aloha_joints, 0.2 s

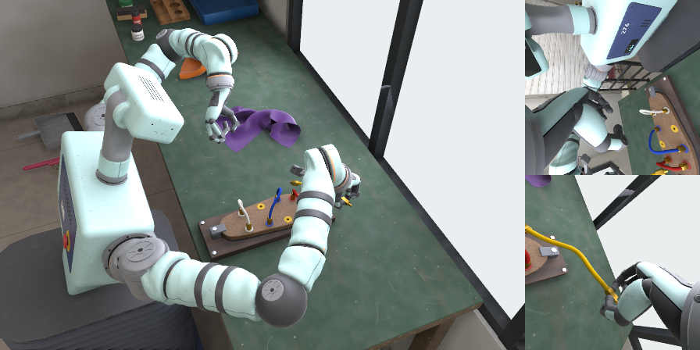R joints 115 77 -71 103 111 -90 58, 608 -213 176, 1 -17 -98, 93 36 -6, 2, tips 15 28 90, 16 48 91, 6 37 53. L joints 112 67 -48 116 -66 78 84, 408 24 255, 34 -46 -82, 80 60 0, 14, tips 14 -21 91, 15 -58 92, 5 -37 62. Torso joints 99. Base. Camera 149 -820 1084, 25 62 -74, 93 -38 0
[1.947, 1.167, -0.841, 2.018, -1.143, 1.365, 1.470, 0.18, 0.014, -0.021, 0.091, 0.015, -0.058, 0.092, 0.005, -0.037, 0.062, 2.012, 1.337, -1.241, 1.802, 1.929, -1.578, 1.012, 0.03, 0.015, 0.028, 0.090, 0.016, 0.048, 0.091, 0.006, 0.037, 0.053, 0.099, 0.000, 0.000, 0.000]

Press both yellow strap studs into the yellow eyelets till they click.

[1.947, 1.166, -0.841, 2.018, -1.144, 1.366, 1.470, 0.18, 0.014, -0.021, 0.091, 0.015, -0.058, 0.091, 0.005, -0.037, 0.062, 1.995, 1.376, -1.171, 1.854, 2.085, -1.503, 0.944, 0.00, 0.016, 0.040, 0.084, 0.018, 0.038, 0.085, 0.006, 0.038, 0.053, 0.099, 0.000, 0.000, 0.000]
